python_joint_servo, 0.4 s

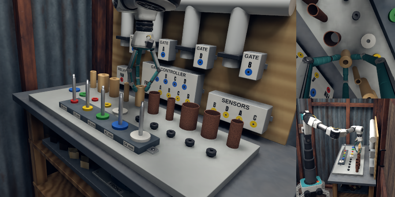R joints 64 59 -72 96 76 -87 -57, 577 -397 949, 0 0 -100, -5 100 0, 29, tips 0 -21 199, 18 11 200, -18 10 199. Torso joints 468. Base. Camera -221 -640 1196, 91 24 -32, 28 -96 7
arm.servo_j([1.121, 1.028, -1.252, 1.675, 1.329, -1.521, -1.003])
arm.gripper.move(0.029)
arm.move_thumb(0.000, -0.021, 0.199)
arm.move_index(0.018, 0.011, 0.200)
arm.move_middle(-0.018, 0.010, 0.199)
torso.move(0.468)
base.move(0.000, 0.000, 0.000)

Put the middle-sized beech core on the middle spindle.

arm.servo_j([1.159, 1.130, -1.200, 1.882, 1.396, -1.617, -0.904])
arm.gripper.move(0.015)
arm.move_thumb(0.000, -0.010, 0.196)
arm.move_index(0.004, 0.002, 0.194)
arm.move_middle(-0.004, 0.002, 0.194)
